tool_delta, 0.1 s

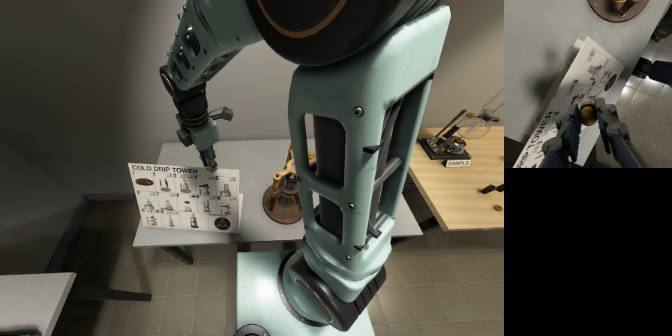R -134 494 364, 0 100 0, 67 0 -75, 21. Base. Camera 1575, 0 82 58, 100 0 0

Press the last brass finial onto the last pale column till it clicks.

R500500500500500500489 B498467501
